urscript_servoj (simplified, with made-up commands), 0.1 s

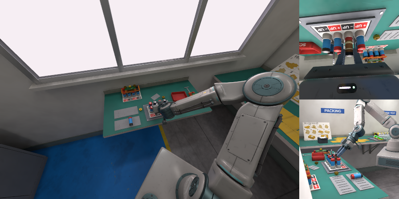R joints 5 48 65 134 -133 45 112, 400 381 88, 48 51 -71, -73 68 0, 24. Torso joints 487. Base. Head 32 50. Camera -11 192 694, 55 34 -76, 53 -85 0
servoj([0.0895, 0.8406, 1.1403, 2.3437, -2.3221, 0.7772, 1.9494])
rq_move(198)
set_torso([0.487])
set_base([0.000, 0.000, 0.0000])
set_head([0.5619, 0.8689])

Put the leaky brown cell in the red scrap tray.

servoj([0.0892, 0.8352, 1.1430, 2.3428, -2.3148, 0.7750, 1.9477])
rq_move(220)
set_base([0.000, 0.000, -0.0001])
